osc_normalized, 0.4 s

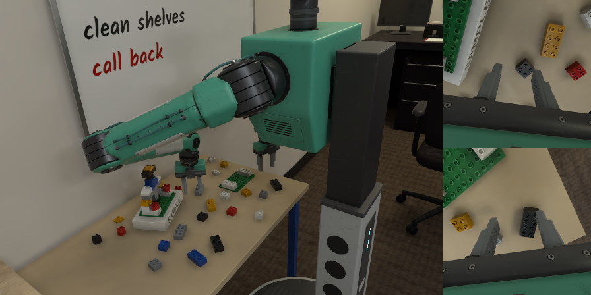R 318 -237 87, 0 1 -100, -37 -93 -1, 54. L 434 108 112, 1 -1 -100, -73 -68 0, 44. Base. Camera -375 888 817, 58 -69 -43, -79 -62 -6

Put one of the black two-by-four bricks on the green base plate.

[-0.312, 0.024, -0.121, 0.001, 0.008, -0.382, 0.02, 0.000, 0.000, 0.000, 0.000, 0.000, 0.000, 0.21, 0.000, 0.000, 0.000]
